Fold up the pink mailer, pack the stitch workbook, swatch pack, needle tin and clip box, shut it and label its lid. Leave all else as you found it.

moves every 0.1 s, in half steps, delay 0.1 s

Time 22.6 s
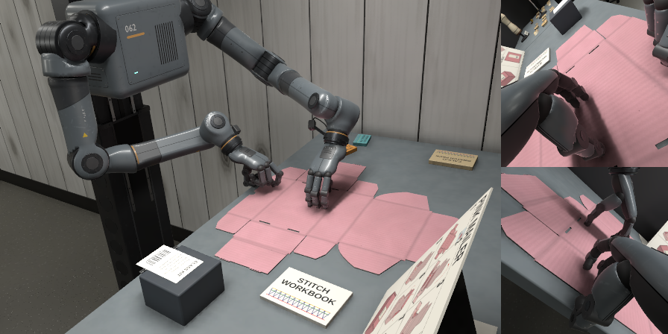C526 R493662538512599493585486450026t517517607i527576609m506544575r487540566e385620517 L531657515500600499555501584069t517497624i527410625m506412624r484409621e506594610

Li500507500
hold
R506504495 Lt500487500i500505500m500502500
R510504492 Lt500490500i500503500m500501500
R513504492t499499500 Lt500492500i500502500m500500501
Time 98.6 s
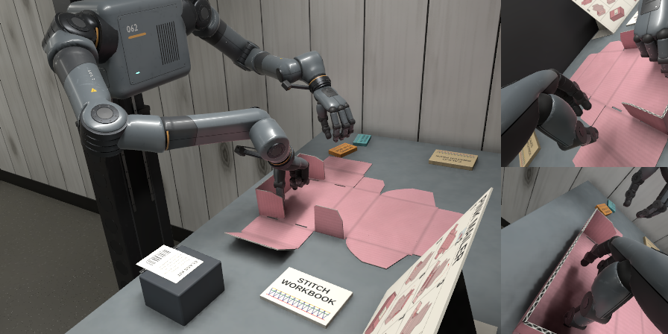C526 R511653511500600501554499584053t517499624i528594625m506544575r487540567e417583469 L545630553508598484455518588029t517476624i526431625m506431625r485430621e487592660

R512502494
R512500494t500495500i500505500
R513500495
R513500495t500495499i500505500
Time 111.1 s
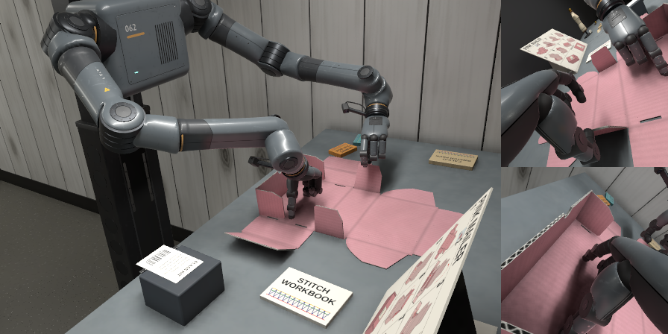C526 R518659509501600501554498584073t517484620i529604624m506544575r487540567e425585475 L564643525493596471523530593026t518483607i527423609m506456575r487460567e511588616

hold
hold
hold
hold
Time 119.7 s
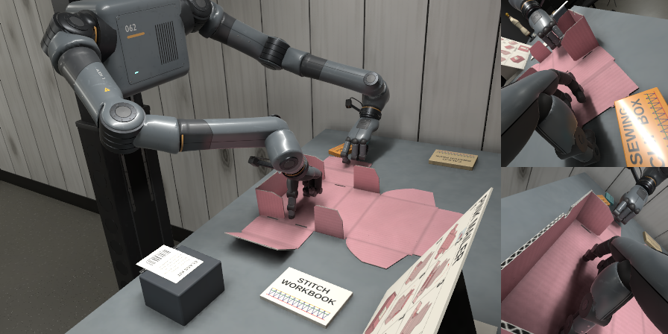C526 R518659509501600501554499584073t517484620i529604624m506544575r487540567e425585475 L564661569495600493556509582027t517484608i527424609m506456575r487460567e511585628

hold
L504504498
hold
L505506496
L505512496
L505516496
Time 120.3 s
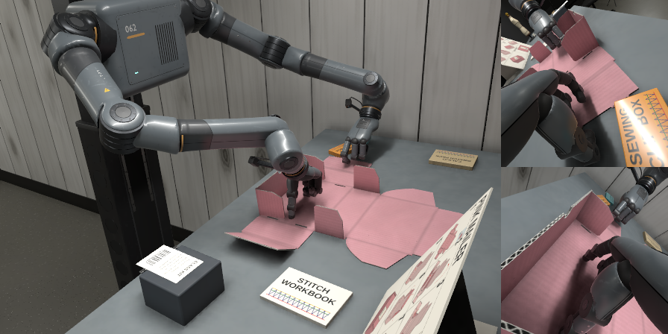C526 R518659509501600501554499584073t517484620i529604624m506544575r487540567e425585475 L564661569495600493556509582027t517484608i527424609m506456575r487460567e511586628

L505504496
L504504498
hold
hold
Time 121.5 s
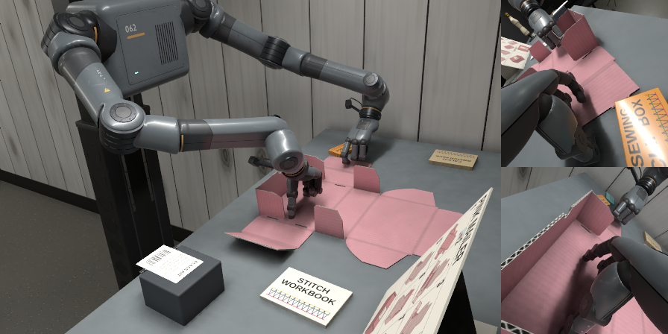C526 R518659509501600501554499584073t517484620i529604624m506544575r487540567e425585475 L564661568495600493556509582027t518483607i527424609m506456575r487460567e511586628

L500506490
L499506487
L499506487
L498506489
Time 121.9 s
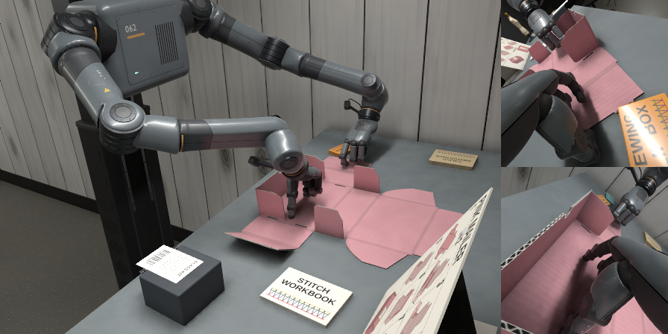C526 R518659509501600501554499584073t517484620i529604624m506544575r487540567e425585475 L562661566495600493556509582027t518483607i527424609m506456575r487460567e511586628

L498504489
L498504489
L506506499
L507506500t500499500
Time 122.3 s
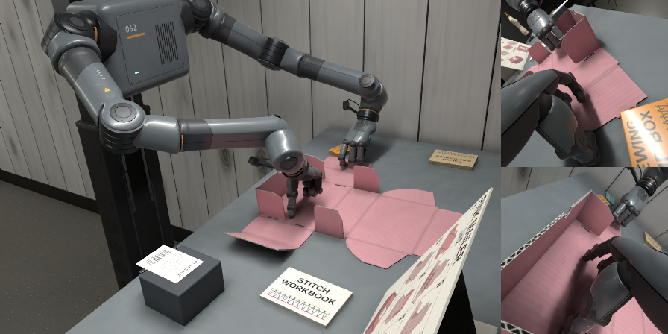C526 R518659509501600501554499584073t517484620i529604624m506544575r487540567e425585475 L562661566495600493556509583028t517485608i527424609m506456575r487460567e510587629

hold
L505504496
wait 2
L503504495
Rt499508501 L503502492
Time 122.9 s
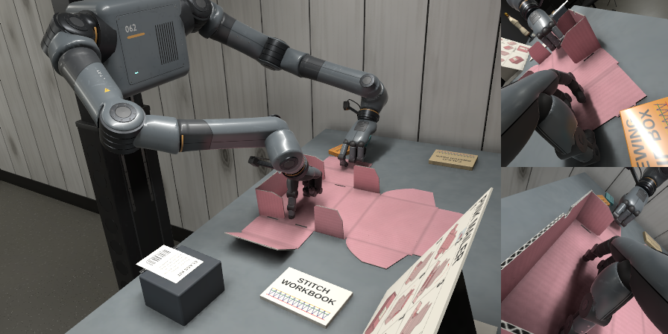C526 R518659509501600501554499584073t517484620i529604624m506544575r487540567e425585475 L562661566495600493556509582027t517484608i527424609m506456575r487460567e511587629

L503494492495500504500
L503486492489500509500
Rt500509502 L502480494481500513500
L503476492477500516500t500498499
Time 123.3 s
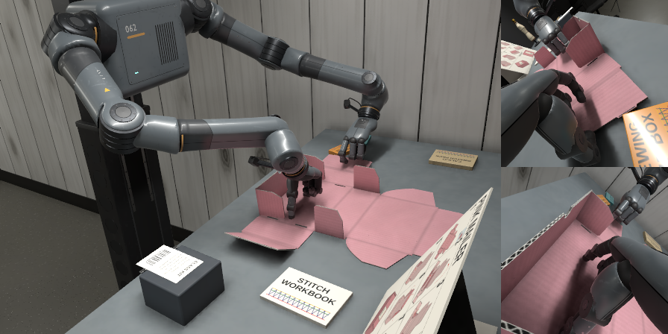C526 R518659509501600501554499584074t517484620i529604624m506544575r487540567e425585475 L562657565490598485555519581029t517485609i527424609m506456575r487460567e511586629

Rt500510503 L501476491479500517500
L499474487481500516500
L495472482485500511500
L493472478490502508500t500497499
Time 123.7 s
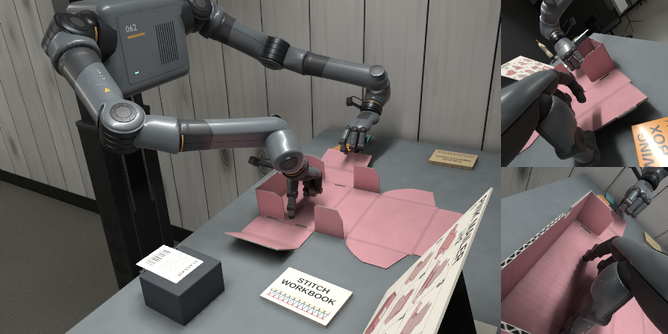C526 R518659509501600502554498584074t517483620i529603624m506544575r487540567e425585475 L561650564481594471552535578028t517485608i527424609m506456575r487460567e511586628

L488474475t500497499
L486478471502500501500t500497499
L487482469506500499500t500497499
L487486466507500497500
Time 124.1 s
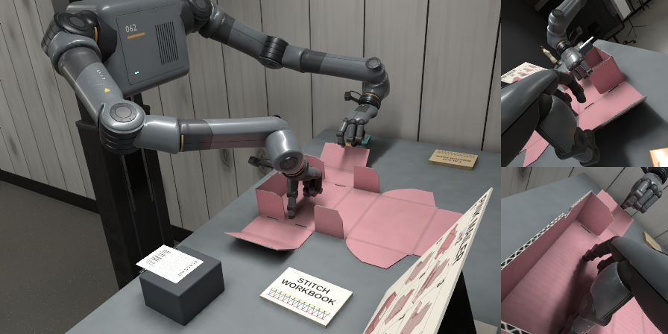C526 R518659509501600502554498584073t517484620i529603624m506544575r487540567e425585475 L558644560480594471552535578027t517483607i527424609m506456575r487460567e510586631

L486490468508500496500
Rt500509502 L488490472508500496500t500501501
L495496482t500502501
hold
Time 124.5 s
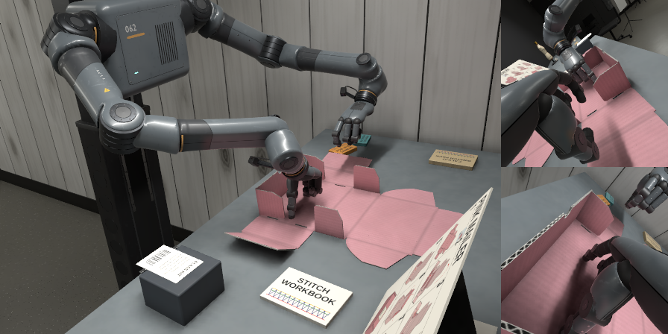C526 R518659509501600501554499584073t516484621i529604624m506544575r487540567e425585475 L554641555483596476554529579026t517482607i527424609m506456575r487460567e510586633

Rt500508501
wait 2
Rt500509502
L508506496
Rt500509503 L509508494
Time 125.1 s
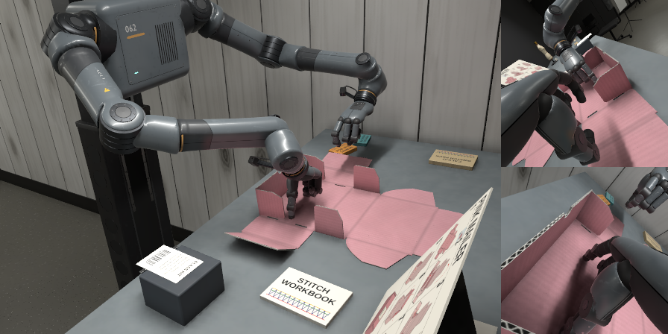C526 R518659509500600501554499584073t517484620i529604624m506544575r487540567e425585475 L554641555483596476553529579027t517483608i527424609m506456575r487460567e510586633

Rt500510503 L511510495
hold
hold
L505504496
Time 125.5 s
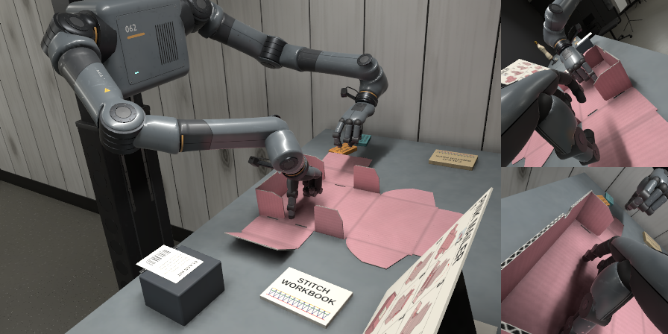C526 R518659509501600502554498584073t516484620i529604624m506544575r487540567e425585475 L555642554483596476553530579027t517483608i527424609m506456575r487460567e510586632

Rt500510502
hold
Rt500509502
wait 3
Rt500508502
hold
hold
L509504501
L514504508
L521510519
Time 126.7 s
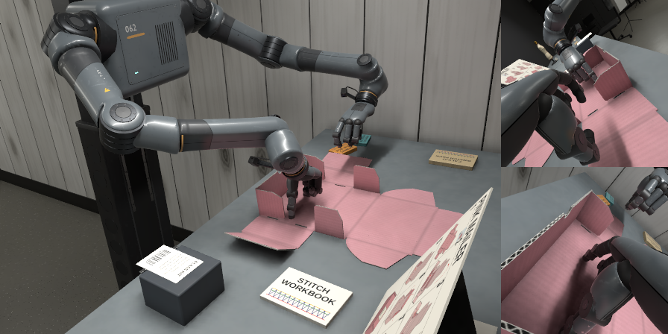C526 R518659509501600501554499584073t517484620i529604624m506544575r487540567e425585475 L555642555483596476554529579027t517483608i527424609m506456575r487460567e510586632

L527520531e506490499
L532538537499500502500
L534554539498500503500
L525564527498500503500
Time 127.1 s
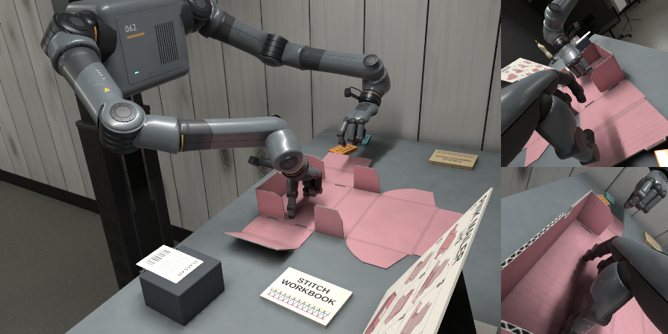C526 R518659509501600501554499584073t517484620i529604624m506544575r487540567e425585475 L561647563483595475553531579027t517483608i527424609m506456575r487460567e512585629

L514562512496500502500
L495542489492500504500
L483516469490500508500
L474498457490500508500
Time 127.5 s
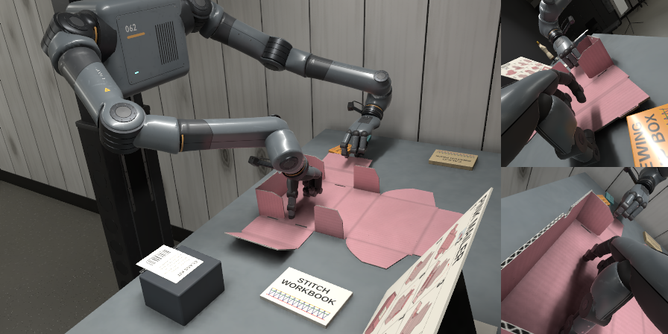C526 R518659509500600501554499584073t517484620i529604624m506544575r487540567e425585475 L561656563480593470552536577027t517483608i527424609m506456575r487460567e512587622

L470486452493500507500
L472472456498500503500
L476460461504500498500e489502546
L474452464509500494500e494494550
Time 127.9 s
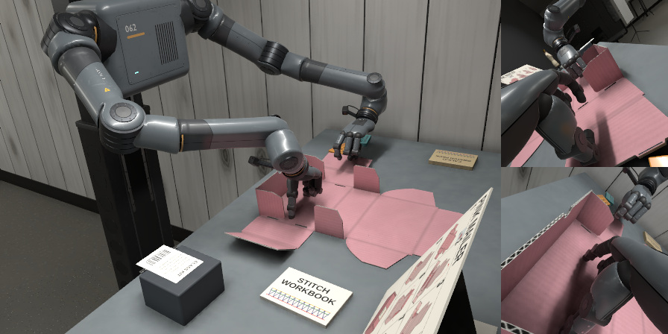C526 R518659509500600501554499584073t517484620i529604624m506544575r487540567e425585475 L554651554477591466551541576027t517483608i527424609m506456575r487460567e509589629

L471452465512500494500e496490541
L469456461512500494500e497490529
L466462454512500494500e502490518
L465472449513500492500e505490506
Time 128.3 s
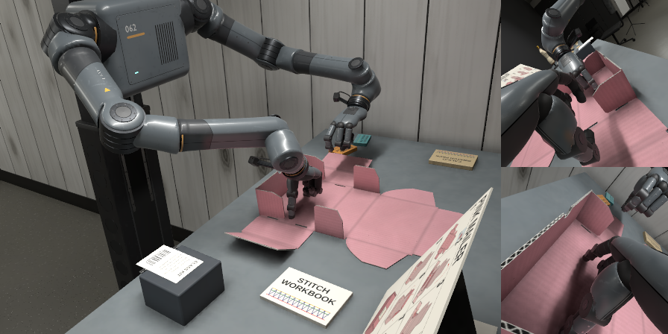C526 R518659509501600501554499584073t517484620i529604624m506544575r487540567e425585475 L547641548482595473553532578027t517483608i527424609m506456575r487460567e508587635

L467480445513500492500
L473488452511500495500
L478492458508500496500
L490498473
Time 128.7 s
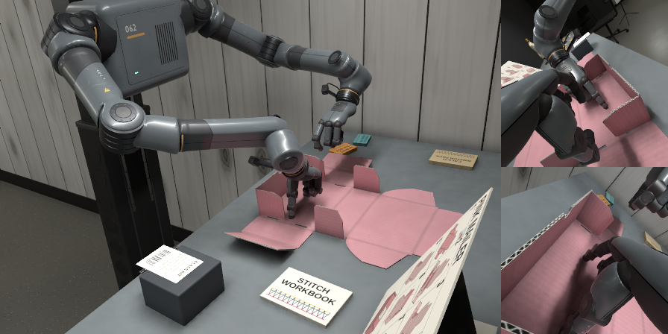C526 R518659509501600501554499584073t517484620i529604624m506544575r487540567e425585475 L538635537488598483555521581027t517483608i527424609m506456575r487460567e510586634

hold
L511506505
L522510521496500502500
L539516542491500506500
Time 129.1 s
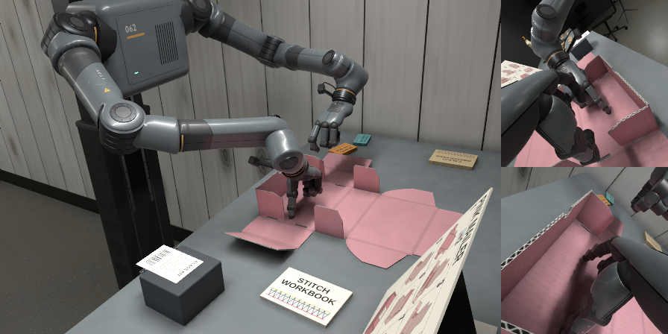C526 R518659509501600501554499584073t517484620i529604624m506544575r487540567e425585475 L537634536489598484555520581027t517483608i527424609m506456575r487460567e509586634

L552526558488500511500
L558538563486500512500
L560546561488500511500
L557540562490500508500
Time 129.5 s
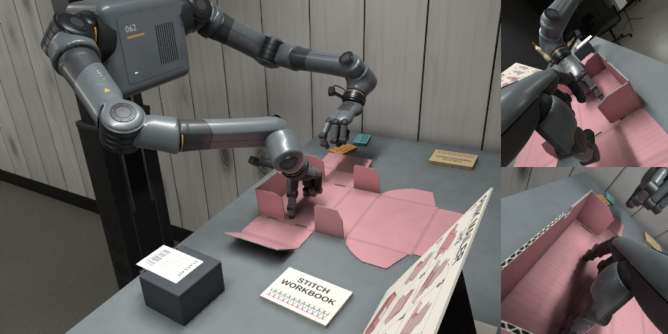C526 R518659509501600501554499584073t517484620i529604624m506544575r487540567e425585475 L547640549483595474553531579027t517483608i527424609m506456575r487460567e508587635

L551524563491500506500
L547498565
L545474568e513470519
L534454556507500497500
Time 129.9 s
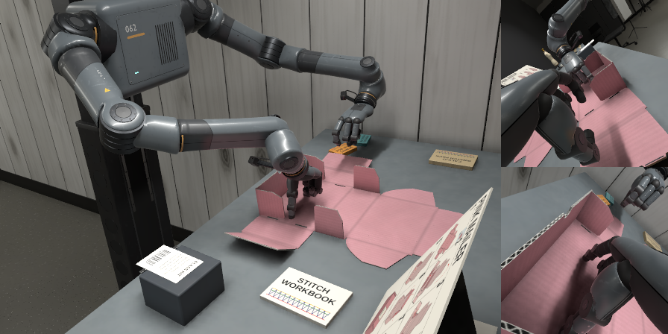C526 R518659509501600501554499584073t517484620i529604624m506544575r487540567e425585475 L557641563480593469552537577027t517483608i527424609m506456575r487460567e510584636

L525440537512500494500
Rt499508502 L512432514519500491500
L503430495522500489500
L501446488520500489500
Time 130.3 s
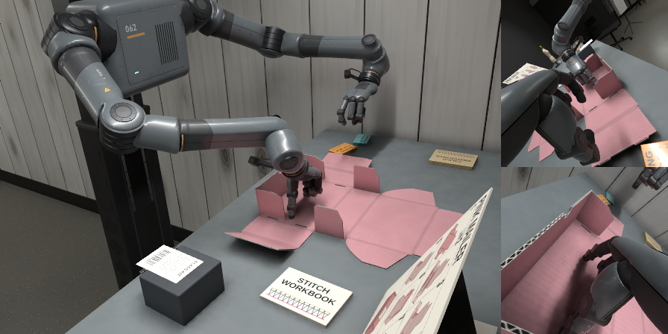C526 R518659509501600501554499584073t517484620i529604624m506544575r487540567e425585475 L561627571486597478554526580027t517483608i527424609m506456575r487460567e511576644

L502468490512500494500
L505488493
hold
L507504497500500500500
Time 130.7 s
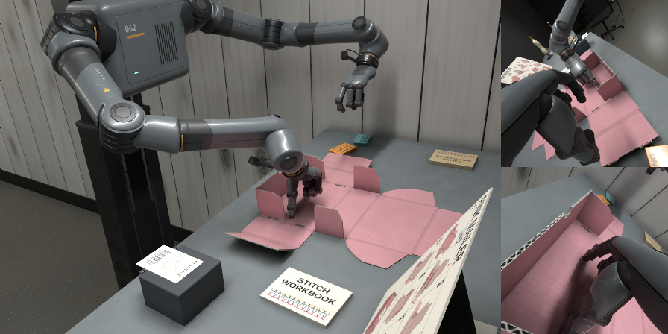C526 R518659509501600501554499584073t516484620i529604624m506544575r487540567e425585475 L560620570490598485555517582027t517483608i527424609m506456575r487460567e511574646

hold
hold
L506506495502500501500
hold
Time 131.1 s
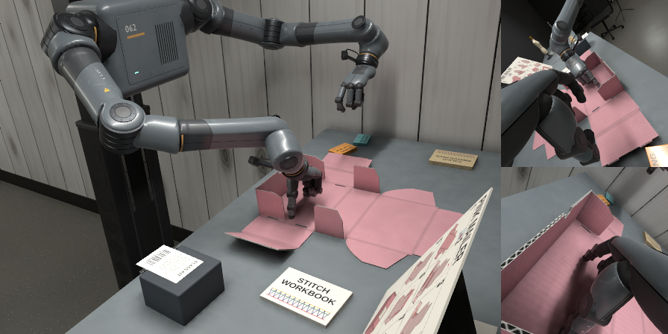C526 R518659509501600501554499584073t516484621i529604624m506544575r487540567e425585475 L560620570491599486555517582027t517483608i527424609m506456575r487460567e511574646

Rt500508501
hold
hold
Rt500508502
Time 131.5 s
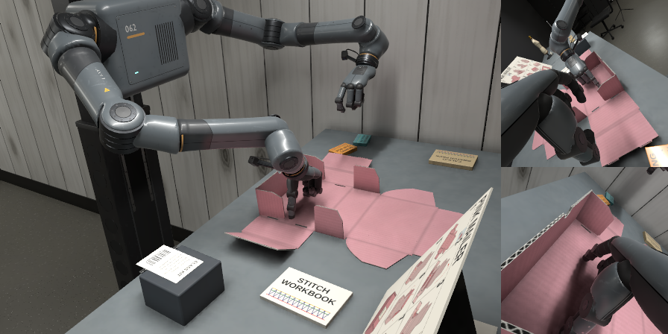C526 R518659509500600501554499584073t517484620i529604624m506544575r487540567e425585475 L560620570491599486555517582027t517483608i527424609m506456575r487460567e511574646

hold
hold
hold
Rt500509502
hold
Rt500510503
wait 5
Rt501509502
hold
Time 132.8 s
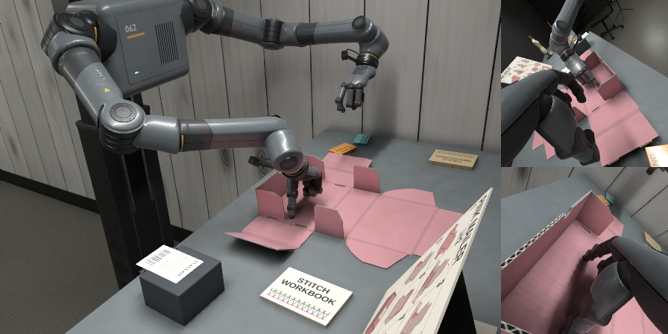C526 R518659509501600501554499584073t517485621i529604624m506544575r487540567e425585475 L560620570491599486555517582027t517483608i527424609m506456575r487460567e511574646

Rt500508502
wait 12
Rt500507501
hold
hold
hold
Rt500508502
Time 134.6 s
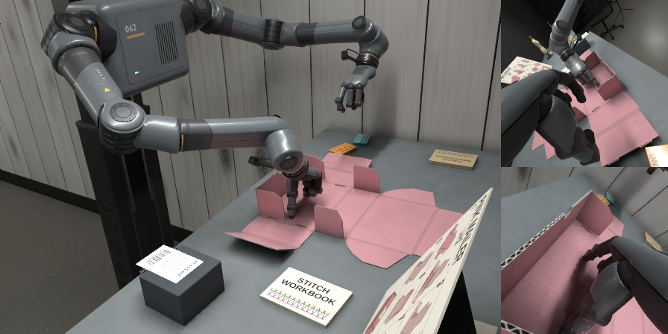C526 R518659509501600501554499584073t517484620i529604624m506544575r487540567e425585475 L560620570491599486555517582027t517483608i527424609m506456575r487460567e511574646

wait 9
L508518499
L511538498499500502500
L514564498
L517584497498500503500
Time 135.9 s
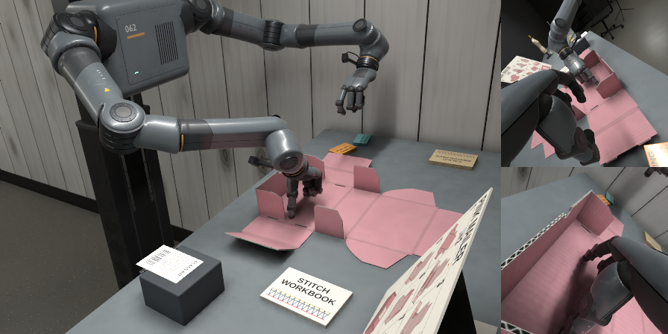C526 R518659509501600501554499584073t517484620i529604624m506544575r487540567e425585475 L561624570490598485555518582027t517483608i527424609m506456575r487460567e511575645

L517598497498500503500
L517598497498498503500
L514592498495498504500
L513580499493500503500
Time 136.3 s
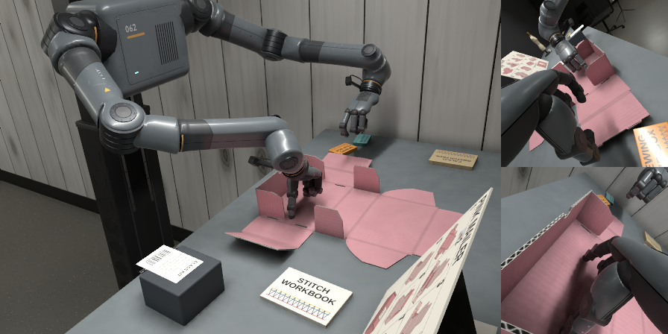C526 R518659509501600501554499584073t517484620i529604624m506544575r487540567e425585475 L563645570488598483554521582027t517483608i527424609m506456575r487460567e511583634

L508568499495500504500
L505554496495500504500
L501534488495500504500
L497518480494500505500
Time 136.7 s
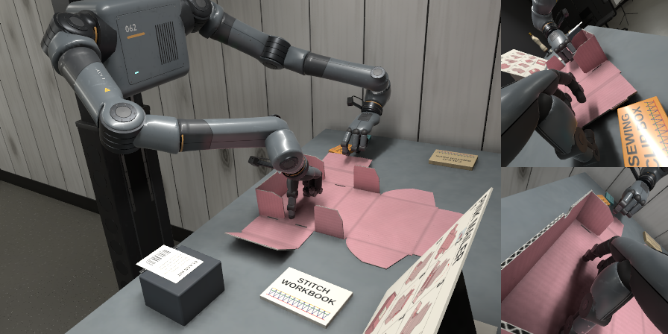C526 R518659509501600501554499584073t517484620i529604624m506544575r487540567e425585475 L564657570485596478553526580027t517483608i527424609m506456575r487460567e512586626

L486506471490500508500
L480498459487500508500e495508504
L476490451486500510500
L472484449488500511500
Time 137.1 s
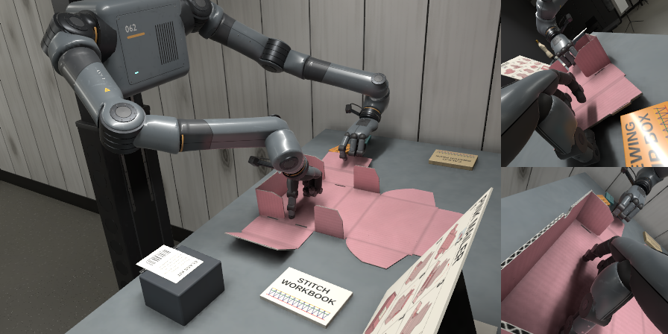C526 R518659509501600501554499584073t517484620i529604624m506544575r487540567e425585475 L559657563480593470552536577027t517484608i527424609m506456575r487460567e511588624

L473474452
L472462456500500500500
L472454460505500496500
L469452461511500495500
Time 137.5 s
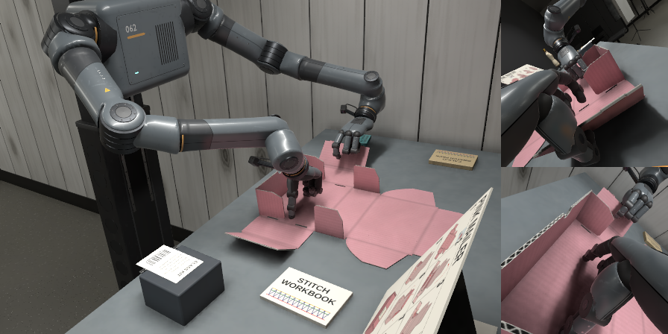C526 R518659509500600501554499584073t517484620i529604624m506544575r487540567e425585475 L552649554478592467551540576028t517484608i527424609m506456575r487460567e508589631

L468454458513500495500
L468458455513500492500
L466468451513500492500e505484513
L464476448513500492500
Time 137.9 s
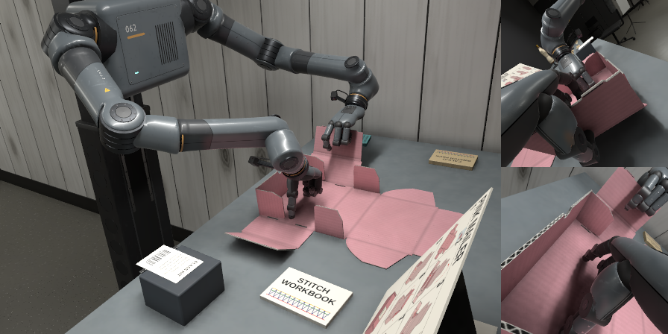C526 R518659509500600501554499584073t517484620i529604624m506544575r487540567e425585475 L545640547483595474553531579027t517484608i527424609m506456575r487460567e508588636

L467482445512500494500
L471490450509498494500
L483496466505498496500
L495500482503500500500t501498499
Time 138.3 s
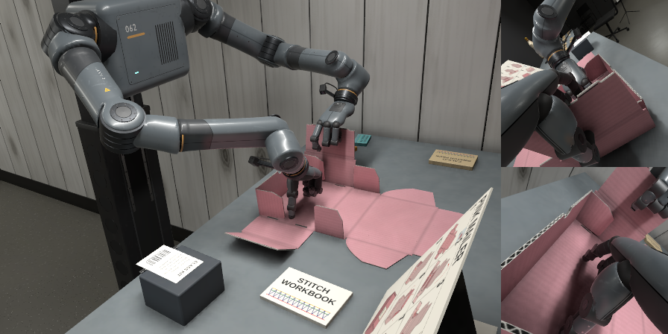C526 R518659509500600501554499584073t517484620i529604624m506544575r487540567e425585475 L537635536489598484554519582028t517485608i527424609m506456575r487459567e509586634

L508504499499500502500r500501499
L518506515496500502500t502498499
L535512537491500506500t501498499
L549522556489500509500t501498499
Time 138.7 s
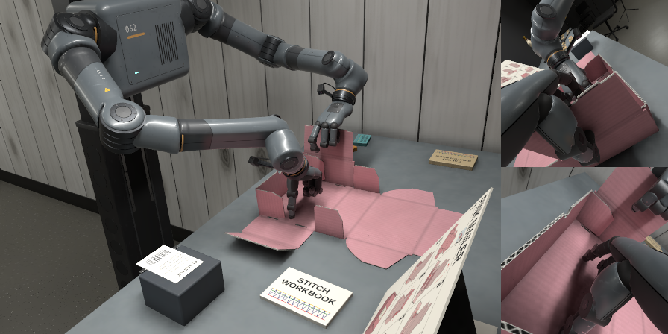C526 R518659509500600501554499584073t517484620i529604624m506544575r487540567e425585475 L537635537489598483554520581028t517484608i527424609m506456575r487460567e509586635

L557536565488500511500
L560546564486500512500
L557542562489500509500t500501500
L553528564491500506500
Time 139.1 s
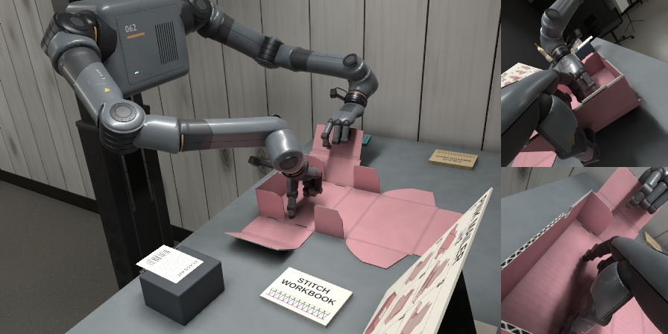C526 R518659509501600501554499584073t517484620i529604624m506544575r487540567e425585475 L549642552481594472552534578026t518482607i527424609m506456575r487460566e508587635

L549502569t499501501
L544476570e512472521
L536456557507500497500
L527442541512500494500
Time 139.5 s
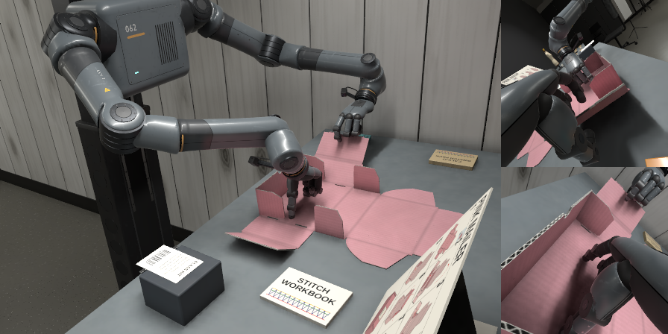C526 R518659509501600501554499584073t517484620i529604624m506544575r487540567e425585475 L558639567480593469552536577027t517483608i527424609m506456575r487460566e510582639

L515430518519500491500
L502428497522500489500
L499444487520500489500
L501466488512500494500
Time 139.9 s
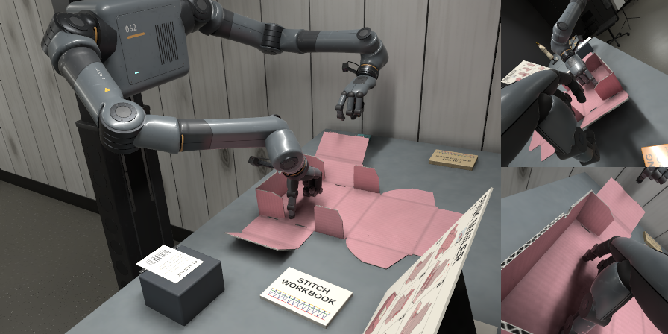C526 R518659509500600501554499584073t517484620i529604624m506544575r487540567e425585475 L560625571487597480554523581027t517483608i527424609m506456575r487460566e510576645

L505488493
hold
L507506497502500501500
hold
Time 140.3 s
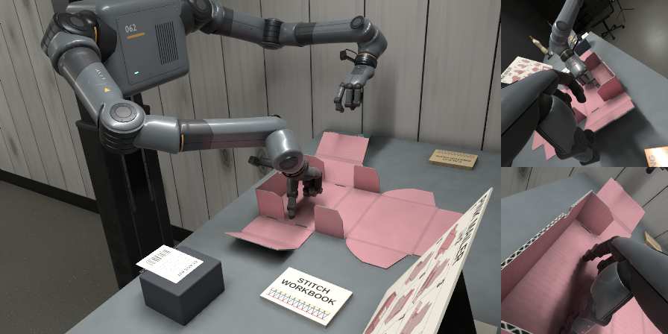C526 R518659509501600501554499584073t517484620i529604624m506544575r487540567e425585475 L559620570491598485554517582027t517483608i527424609m506456575r487460566e511574647

hold
Rt501508502
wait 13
Rt500508502
hold
hold
hold
hold
hold
hold
hold
Li500500501
Lt500503505i500495507m500500508r500500503
Lt500512512i501484514m500491528r500501519
